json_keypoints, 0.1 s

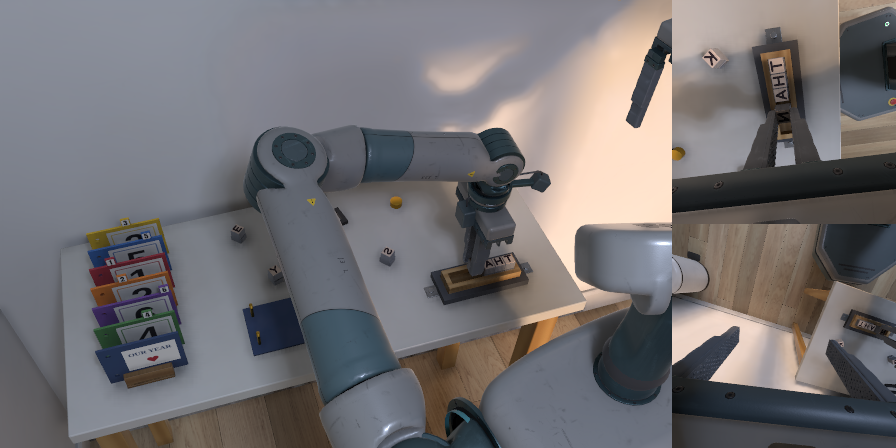R 441 -450 312, 0 0 -100, 0 100 0, 128. L 458 -124 62, 0 0 -100, -99 17 0, 19. Base. Camera -157 427 1083, 60 -27 -76, -43 -90 -1
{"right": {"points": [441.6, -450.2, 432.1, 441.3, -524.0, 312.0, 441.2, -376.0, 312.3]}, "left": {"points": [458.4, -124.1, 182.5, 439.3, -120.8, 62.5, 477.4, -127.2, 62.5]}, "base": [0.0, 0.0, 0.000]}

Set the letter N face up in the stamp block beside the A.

{"right": {"points": [441.2, -450.4, 432.2, 441.0, -524.1, 312.1, 441.0, -376.1, 312.4]}, "left": {"points": [457.8, -126.6, 180.6, 448.1, -124.7, 60.6, 467.8, -128.0, 60.6]}}
